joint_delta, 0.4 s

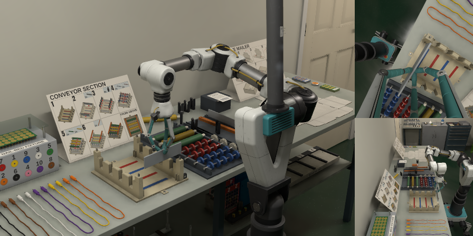R joints 110 0 -88 93 -76 92 -86, 369 187 162, 0 -1 -100, 100 0 0, 2, tips 0 -10 199, 6 4 199, -4 4 199. Torso joints 275. Base. Camera -964 1297 1033, 69 -61 -39, -66 -75 1

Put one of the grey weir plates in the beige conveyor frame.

R500502501502500499500498t500507498i494496498m506495497 B500509502
